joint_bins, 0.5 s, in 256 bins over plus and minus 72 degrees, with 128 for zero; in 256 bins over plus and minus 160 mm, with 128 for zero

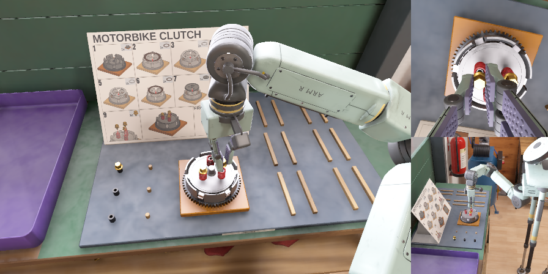R joints 45 108 -62 113 -62 107 -115, 595 105 136, 0 0 -100, -20 98 0, 13. Torso joints 580. Camera 225 178 590, 69 -7 -72, -10 -100 0

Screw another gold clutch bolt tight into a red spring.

130 128 124 131 127 124 142 19 128
